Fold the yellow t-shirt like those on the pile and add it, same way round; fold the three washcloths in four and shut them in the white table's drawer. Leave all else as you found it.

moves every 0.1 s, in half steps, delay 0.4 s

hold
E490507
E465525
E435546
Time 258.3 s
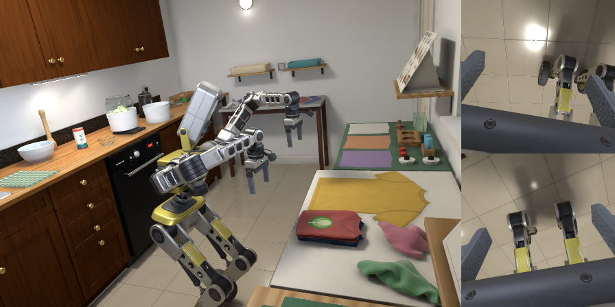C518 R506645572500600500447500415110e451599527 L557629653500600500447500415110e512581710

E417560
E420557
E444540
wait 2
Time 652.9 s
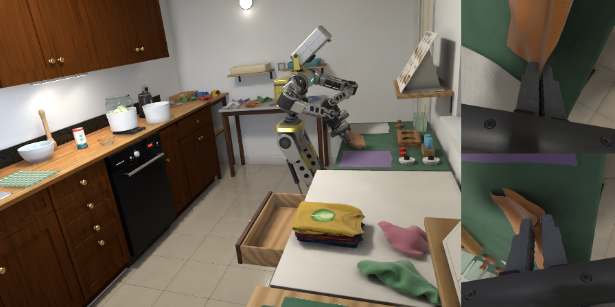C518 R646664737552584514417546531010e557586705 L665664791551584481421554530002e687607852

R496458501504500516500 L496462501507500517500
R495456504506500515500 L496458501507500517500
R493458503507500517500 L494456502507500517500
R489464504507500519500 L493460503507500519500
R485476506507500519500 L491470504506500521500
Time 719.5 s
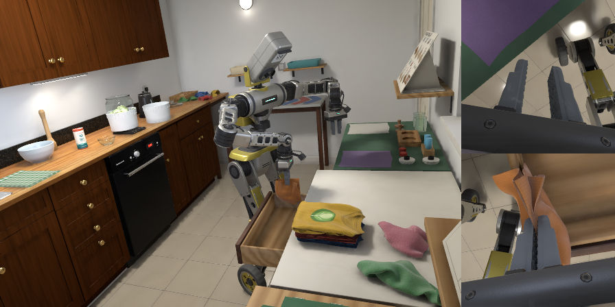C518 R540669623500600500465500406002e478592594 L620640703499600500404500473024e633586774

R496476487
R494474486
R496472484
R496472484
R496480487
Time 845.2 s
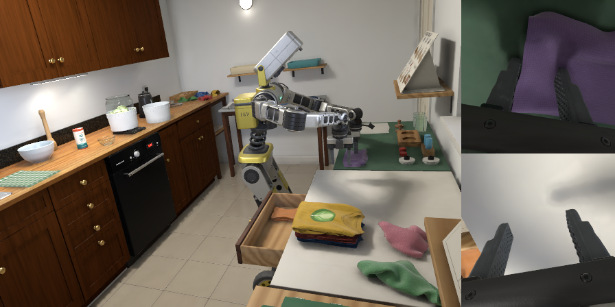C518 R604654628500600500594500466059e549584584 L650675716499600497466496406032e613615779

L492508485493500504500
L492506485493502504494
L492506485493502504500
L493508487493502504495
L493508487
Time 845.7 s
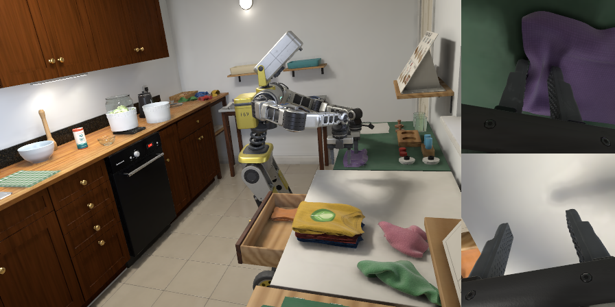C518 R604654628500600500594500466059e549584584 L649675715498600495466495406023e612615779

L493508487496500501493
L492506483496500501493
L496506491498500500495
hold
hold
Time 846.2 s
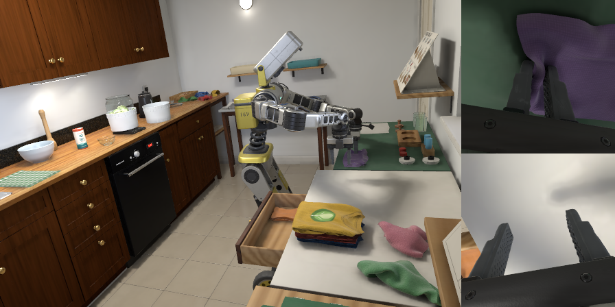C518 R604654628500600500594500466059e549584584 L648675712496600491466490407004e612616779

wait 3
L496502493
L495496489502502501500
L497490486504502501500
L497482486504500499500
L494478485503500497500
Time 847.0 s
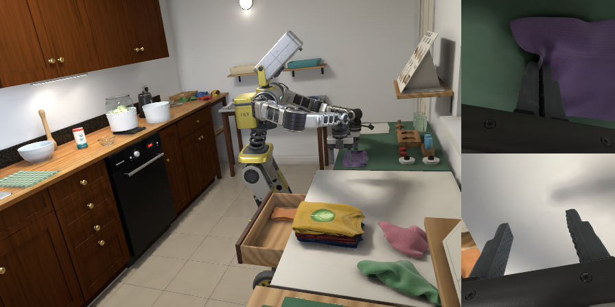C518 R604654628500600500594500466059e549584584 L648675711497599490466490406002e612616778

L493476481505500497500
L494478483506500499500
L496480484504500499500
L495484489504500499500
L498488490
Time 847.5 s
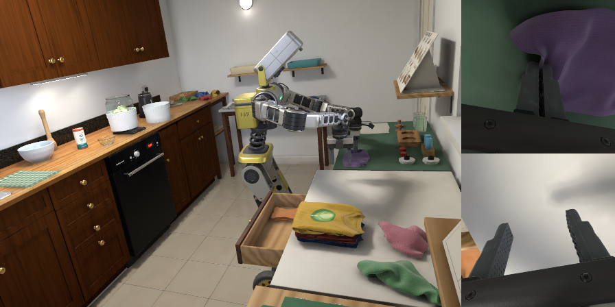C518 R604654628500600500594500466059e549584584 L647671708497600493465492406002e613615775

hold
hold
hold
L498494499
L497490495502500500500
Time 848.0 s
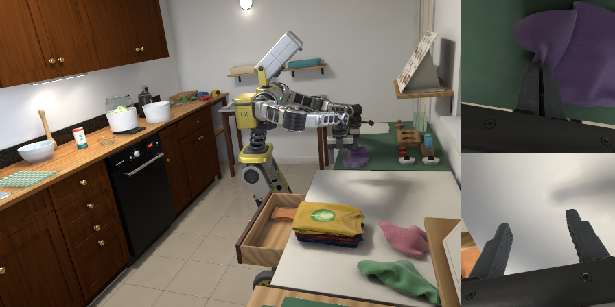C518 R604654628500600500594500466059e549584584 L645666704498600497465496406002e615613771

L496488493
L496488491504500499500
L498484490
L497484488504500499500
L494484485503498497500
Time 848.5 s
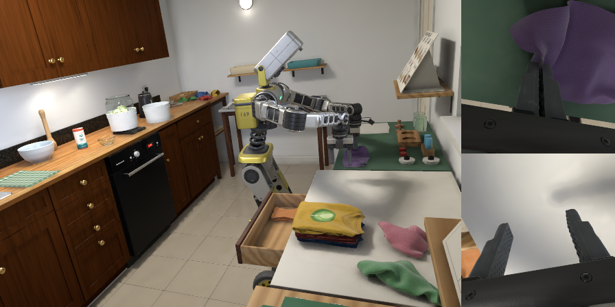C518 R604654628500600500594500466059e549584584 L645665703499600497465497406002e615613770

L493484481505498497500
L493484479508500498500
L492484475512500497500
L491484471513500495500
L489488470513500495500e504482456
